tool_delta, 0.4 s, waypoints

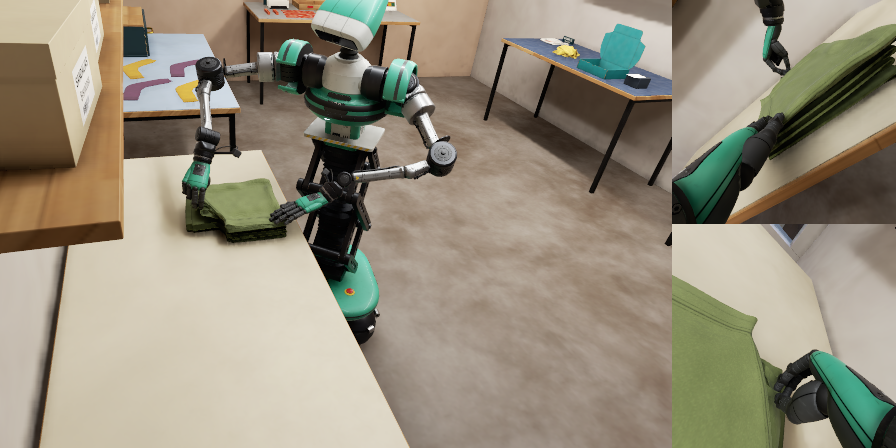R -368 871 1346, -14 99 0, -3 0 -100, 0, tips 16 43 123, 24 57 125, 6 53 124, -10 42 60, -21 40 55. L -44 935 1363, -24 96 -13, 88 27 39, 30, tips 55 -104 74, 27 -144 97, 4 -153 102, -18 -145 97, -40 -122 85. Base. Camera 1748, 5 56 83, 100 -9 0

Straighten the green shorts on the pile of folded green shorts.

R497505487500500500514t500490502i500504500m500508501r500500504l500500504 L500505508494500500485i500501501m500515514r500501500l500500500 B500500500
